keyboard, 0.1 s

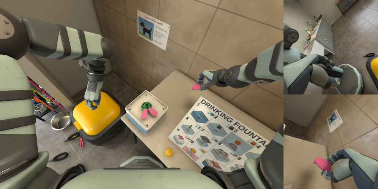R 277 455 340, 0 100 0, -1 0 100, 24, tips 12 21 104, 20 59 105, 5 57 105, -8 36 48. L -200 470 264, 0 100 1, 27 -1 96, 34, tips 12 -16 105, 20 -63 105, 6 -63 105, -9 -34 55. Base. Head 0 57. Camera 700, 0 84 54, 100 0 0

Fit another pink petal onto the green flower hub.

R> a16 r5 w1 q4 x15
